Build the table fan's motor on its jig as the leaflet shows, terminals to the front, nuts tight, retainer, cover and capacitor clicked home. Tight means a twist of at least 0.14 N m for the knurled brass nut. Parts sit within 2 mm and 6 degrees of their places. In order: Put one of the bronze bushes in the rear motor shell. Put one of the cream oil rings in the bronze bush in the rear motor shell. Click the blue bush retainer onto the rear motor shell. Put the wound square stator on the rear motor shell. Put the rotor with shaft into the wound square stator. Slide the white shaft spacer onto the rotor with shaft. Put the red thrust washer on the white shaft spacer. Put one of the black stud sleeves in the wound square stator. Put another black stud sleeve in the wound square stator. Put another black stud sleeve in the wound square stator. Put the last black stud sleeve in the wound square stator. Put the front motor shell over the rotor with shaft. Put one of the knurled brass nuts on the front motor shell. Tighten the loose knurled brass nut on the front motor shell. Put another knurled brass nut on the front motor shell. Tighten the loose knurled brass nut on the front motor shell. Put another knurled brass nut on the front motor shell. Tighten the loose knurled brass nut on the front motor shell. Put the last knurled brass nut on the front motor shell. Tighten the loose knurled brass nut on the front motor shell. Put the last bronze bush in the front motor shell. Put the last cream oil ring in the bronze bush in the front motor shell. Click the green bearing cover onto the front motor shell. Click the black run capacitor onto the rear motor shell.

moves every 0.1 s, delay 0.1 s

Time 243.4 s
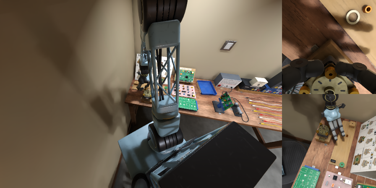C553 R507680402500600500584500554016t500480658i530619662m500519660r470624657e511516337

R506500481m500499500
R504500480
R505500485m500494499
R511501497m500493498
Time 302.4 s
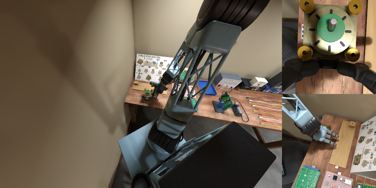C553 R529686387467594507521500598027t500472659i530605672m500523660r470605672e556516333

Ri500503498r500496502
hold
R500502500t500516491r500496502
R500505500
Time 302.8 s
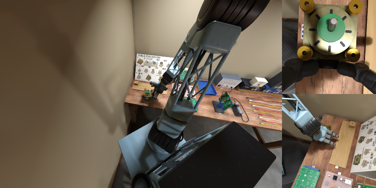C553 R529686387466594507521500598027t500472659i530605672m500523660r470600674e556516333

R501506500
R500505500
R500505499r500498501
R500505500
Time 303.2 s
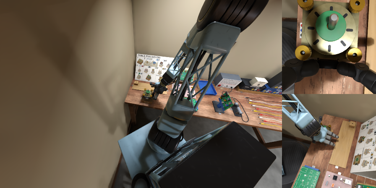C553 R529688387466594507521500598027t500472659i530605672m500523660r470598675e558517335

R500499500
hold
hold
hold
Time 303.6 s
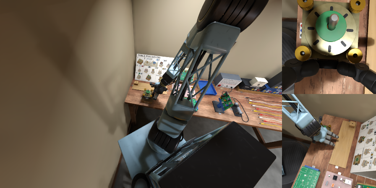C553 R529688387466594507521500598027t500472659i530605672m500523661r470596676e558517335

hold
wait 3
R500501500
R500502500
R500504500
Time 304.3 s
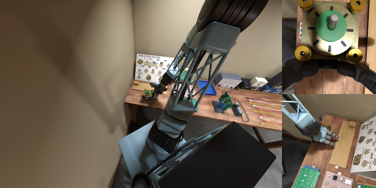C553 R529688387466594507521500598027t500472659i530605672m500523661r470596676e558517335

R500505500
R500505500
R500506500
R499507500
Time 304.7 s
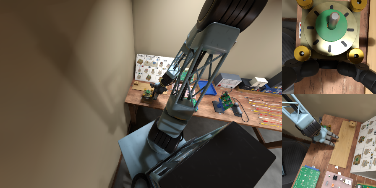C553 R529689387466594507521500598028t500472658i530605672m500523660r470596676e559518336

R499508500
R499509500t500516492m500475486
R499510500
R500509500
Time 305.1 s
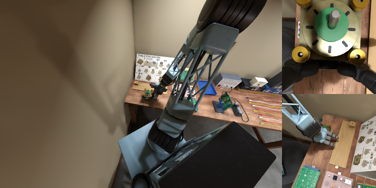C553 R529690387466594507521500598028t500472658i530605672m500523660r470596676e559519338

R500510500
R500511500
R500512500
R500500500
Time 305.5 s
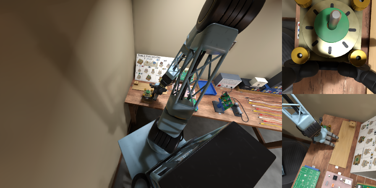C553 R529691387467594507521500598029t500472657i530605672m500524658r470596676e560519339

hold
R500501500
hold
hold
hold
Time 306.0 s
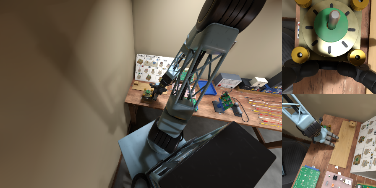C553 R529690387467594507521500598028t500472658i530605672m500523660r470596676e559519338

R500500500
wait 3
Rt500513494i500502499m500480490
Rt500505498i500501500m500492497
Rt500499500m500500501
Rm500501500
Rt500499500
Rt500498500m500502500
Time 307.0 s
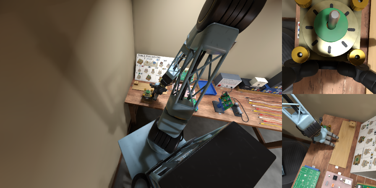C553 R529690387467594507521500598029t500471658i530605672m500523660r470596676e559519337

Rt500496500m500504500
Rt500495500m500505500
Rt500498500i500506496r500508496
Ri500512491r500516490
R500498500t500501500i500509494r500521487
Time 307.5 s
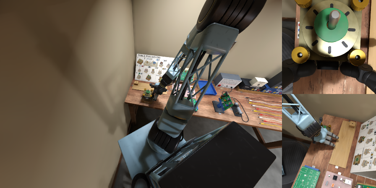C553 R529690387466594507521500598037t500467658i530608671m500528660r470600674e559519338

R500484500i500512490r500519487
R500467499t500501500i500510492r500513490
R500452499t500501500i500508493r500507494
R500446500i500506495r500504496
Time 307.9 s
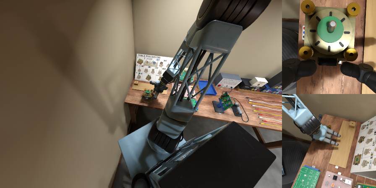C553 R529681387467594507521500598037t500468658i530620661m500529660r470621660e555515331

R500445501499500498500
R499447500498500496500
R495456501497499490500r500501499
R493467501496499484500
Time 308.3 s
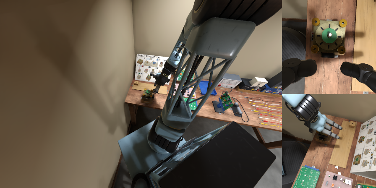C553 R529659387471595506521500598036t500469658i530625657m500529660r470624657e540505311

R491476502495500481500
R492482502496500482500
R495487503497500485500
R497494502
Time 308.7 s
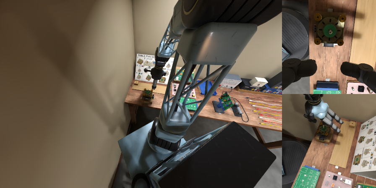C553 R527649387495600501521500598036t500469658i530625657m500529660r470624657e531503301

hold
hold
hold
hold
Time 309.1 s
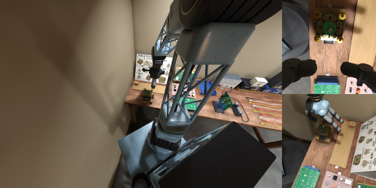C553 R526648388500600500521500598036t500469658i530625657m500529660r470624657e530503301

hold
hold
hold
hold
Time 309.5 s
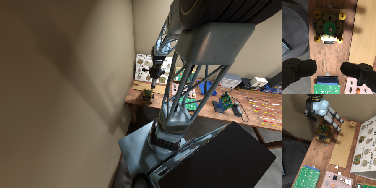C553 R526649388500600500521500598036t500469658i530625657m500529660r470624657e530503301

hold
hold
hold
hold
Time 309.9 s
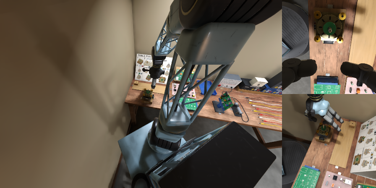C553 R526649388500600500521500598036t500469658i530625657m500529660r470624657e530503301

done
